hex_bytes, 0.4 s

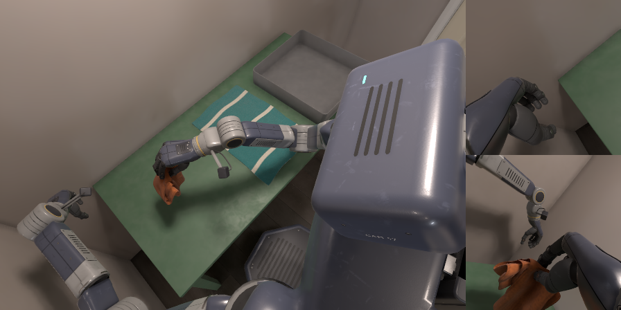R -253 671 314, -55 82 -13, -80 -57 -20, 5, tips 16 35 124, 22 55 126, 9 55 128, -13 48 122, -28 49 109. L -550 766 245, 0 100 0, 65 0 -76, 39, tips 15 -20 125, 21 -74 125, 4 -73 125, -13 -74 121, -28 -76 109. Base. Camera 1707, -7 87 48, 100 8 0

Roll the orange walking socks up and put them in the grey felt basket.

7FF7F77F5800800800FFF8008008008008008008008008008008008008008008008108067F480080080099880080080080080080080080080080080080080080080065E4507E5
